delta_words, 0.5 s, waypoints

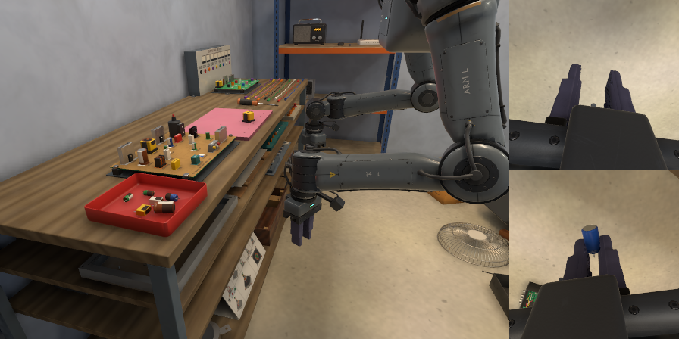R 213 501 1130, 0 100 0, -40 0 91, 14. L 110 516 674, -1 100 1, 71 0 70, 30. Base. Camera 1127, -1 43 90, 100 3 0

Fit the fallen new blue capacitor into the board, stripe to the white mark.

R up 119 tipaway 0 close 14 L up 119 tipaway 0 B500500500
